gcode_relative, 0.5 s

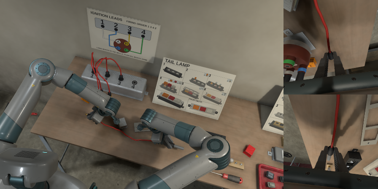R 493 -425 62, 0 -54 -84, 100 -2 2, 21. L 530 38 62, 13 53 -84, -98 20 -3, 17. Base. Camera -49 -296 1221, 57 7 -82, 25 -96 9

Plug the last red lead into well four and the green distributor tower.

T1 G91 G1 X41.3 Y34.5 Z28.4 A16.2 B-3.8 C-4.7 S1.0
T2 G91 G1 X5.4 Y-13.4 Z23.7 A-15.9 B-5.2 C10.0 S0.0
